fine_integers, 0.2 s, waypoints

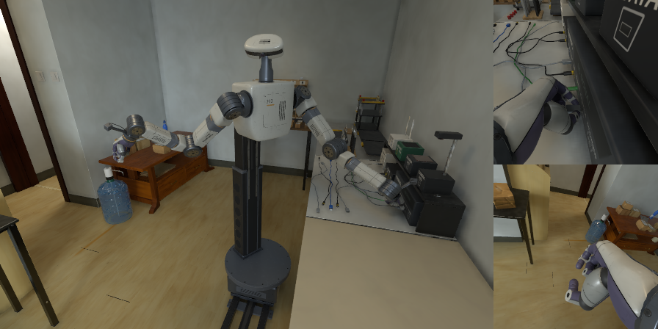R -193 -694 286, 5 -33 -94, -99 -13 0, 11, tips 17 28 106, 17 66 108, 7 43 74, -10 40 66, -21 39 59. L 631 414 40, 43 41 -80, 71 -71 1, 0, tips 10 -43 120, 15 -67 125, 7 -45 62, -10 -43 56, -22 -42 51. Base. Camera 1029 -828 719, -75 54 -39, 59 81 -1
-19253,-69408,28634,21795,-19107,3745,1129,1730,2811,10615,1734,6564,10809,660,4317,7386,-1028,4044,6604,-2122,3927,5921,63078,41362,4043,-25697,-10686,-8506,0,1020,-4312,11978,1476,-6692,12480,694,-4481,6222,-986,-4327,5590,-2186,-4183,5066,0,0,0

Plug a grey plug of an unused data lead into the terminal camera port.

-19040,-69245,28747,21746,-19106,3715,1161,1737,2773,10624,1763,6609,10830,659,4327,7303,-1032,4053,6557,-2086,3927,5911,63915,41797,4037,-25714,-10629,-8625,0,2726,-7837,9672,2883,-1095,8616,687,-4438,6312,-1003,-4309,5578,-2111,-4086,5138,4,0,1
